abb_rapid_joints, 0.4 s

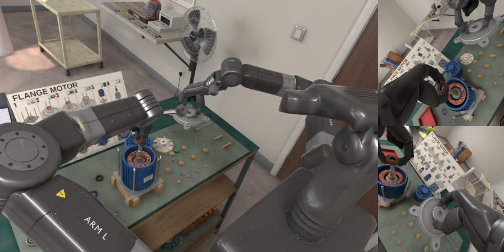R joints 111 57 -99 106 87 -61 27, 500 -219 1131, 0 0 -100, 91 42 0, 37, tips 16 21 124, 23 72 125, 7 74 126, -10 43 56, -22 42 51. L joints 120 23 -111 104 81 -55 62, 481 -1 1117, 0 0 -100, -91 42 0, 28, tips 15 -24 124, 24 -66 125, 6 -68 125, -10 -41 57, -22 -41 51. Torso joints 348. Base. Camera -4 337 1664, 52 -59 -62, -64 -75 17
T_ROB_R: MoveAbsJ [111.4,57.1,-99.0,105.8,87.4,-61.5,26.8], vmax, fine, tool0;
T_ROB_R: g_MoveTo 36.9;
T_ROB_R: Set_thumb [15.6,21.1,124.3];
T_ROB_R: Set_index [23.3,72.4,125.2];
T_ROB_R: Set_middle [6.5,73.5,125.9];
T_ROB_R: Set_ring [-10.3,42.8,55.7];
T_ROB_R: Set_little [-22.1,42.2,50.9];
T_ROB_L: MoveAbsJ [120.1,23.3,-110.7,104.0,81.4,-54.7,62.5], vmax, fine, tool0;
T_ROB_L: g_MoveTo 27.9;
T_ROB_L: Set_thumb [15.0,-24.2,124.1];
T_ROB_L: Set_index [23.7,-66.4,125.2];
T_ROB_L: Set_middle [6.0,-67.9,124.8];
T_ROB_L: Set_ring [-9.7,-41.1,57.1];
T_ROB_L: Set_little [-21.6,-41.2,51.4];
Set_torso [347.8];
Set_base [0.0,0.0,0.0];

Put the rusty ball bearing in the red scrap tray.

T_ROB_R: MoveAbsJ [111.5,57.0,-98.9,105.8,87.4,-61.6,26.9], vmax, fine, tool0;
T_ROB_R: g_MoveTo 22.3;
T_ROB_R: Set_thumb [16.5,41.0,119.4];
T_ROB_R: Set_index [22.7,63.0,123.2];
T_ROB_R: Set_middle [6.3,64.0,123.4];
T_ROB_R: Set_ring [-10.5,43.1,55.4];
T_ROB_R: Set_little [-21.7,42.2,50.9];
T_ROB_L: MoveAbsJ [119.8,26.6,-110.3,103.6,83.4,-54.1,56.5], vmax, fine, tool0;
T_ROB_L: g_MoveTo 13.1;
T_ROB_L: Set_thumb [16.0,-38.2,121.1];
T_ROB_L: Set_index [22.8,-60.3,123.7];
T_ROB_L: Set_middle [5.9,-61.7,122.8];
T_ROB_L: Set_ring [-10.6,-42.6,55.9];
T_ROB_L: Set_little [-21.2,-41.0,51.7];
Set_base [0.0,0.1,0.0];
